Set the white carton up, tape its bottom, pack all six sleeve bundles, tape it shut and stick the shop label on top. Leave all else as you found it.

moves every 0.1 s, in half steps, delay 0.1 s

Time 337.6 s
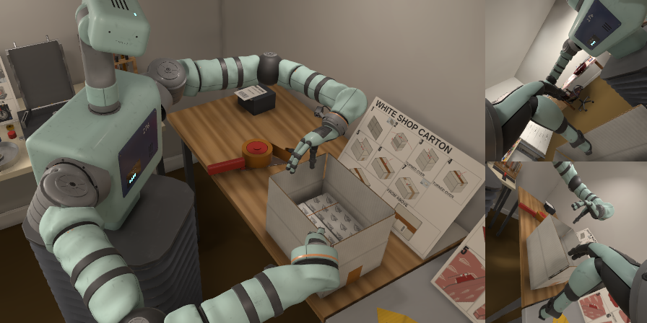C540 R529690393506598520527479594081t513483600i518595601m504596602e455659335 L529677455468588466561547564081t513513602i518409603m504409605e511652536

L500498500500500500500
L500496500
hold
B500499502
B502495508
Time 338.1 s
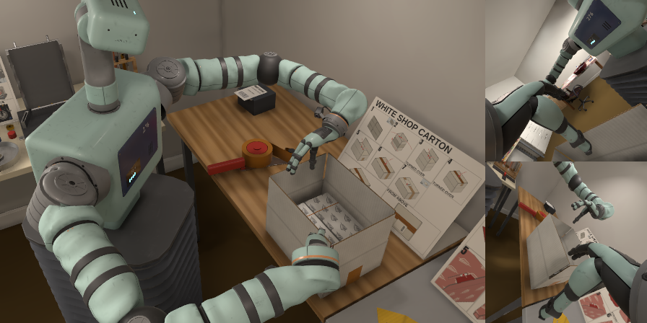C540 R529690393506598520527479594081t513483600i518595601m504596602e456660335 L529677455468588466561547564081t513513602i518409603m504409605e511653536

B505490519
B508483531
B511477541
B513472550
B516468558
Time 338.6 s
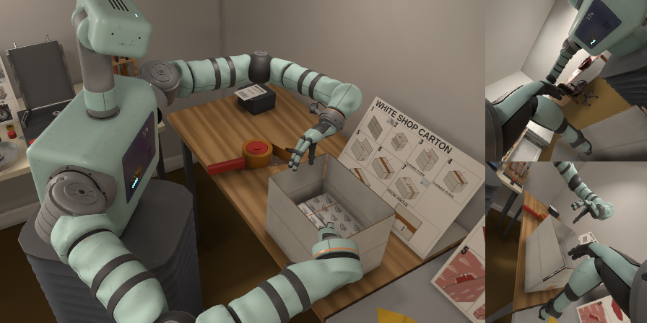C540 R538690398503598521514479597081t513483600i518595601m504596602e473660331 L530677459472588462552547571081t513513602i518409603m504409605e502653537

B518464565
B520461571
B521459575
B521458577
B521458577
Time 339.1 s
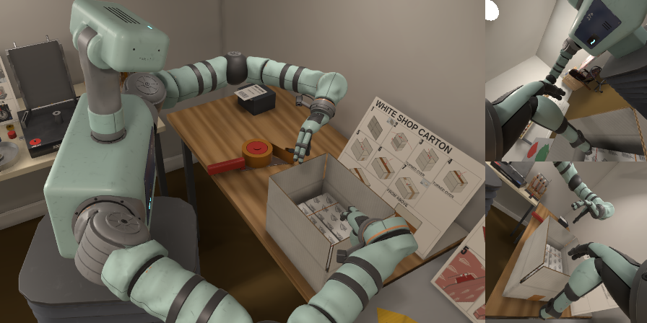C540 R556690411497598521487479597081t513483600i518595601m504596602e511660329 L531677468484588456531547583081t513513602i518409603m504409605e482653535

B521459575
B520461572
B519463568
B517466561
B514471553
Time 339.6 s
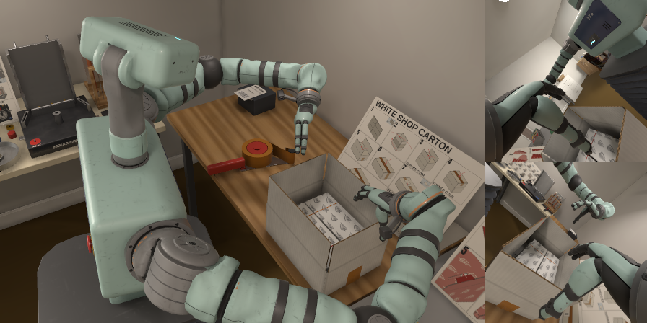C540 R569690428492598519462479590081t513483600i518595601m504596602e547660337 L530677476496588453508547588081t513513602i518409603m504409605e465653528

B512476544
B509481533
B506487523
B503494512
hold
